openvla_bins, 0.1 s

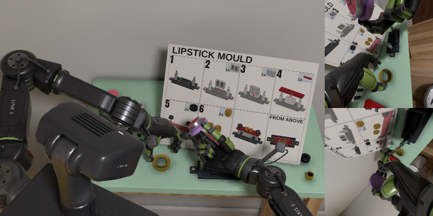R 96 52 1302, -69 -72 -11, -38 22 90, 50, tips 14 14 124, 24 78 125, 6 79 125, -10 43 56, -22 42 51. L 1 126 1437, -2 74 68, -85 34 -40, 62, tips 15 -8 124, 24 -85 125, 7 -86 125, -10 -40 66, -21 -39 59. Base. Camera 1152, 2 -71 -70

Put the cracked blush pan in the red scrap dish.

128 128 128 128 128 128 92 128 128 128 128 128 128 128 128 128 128 128 128 128 128 128 130 113 113 119 137 113 139 128 126 128 128 130 128 128 130 128 128 128 128 128 128 128 128 128 128
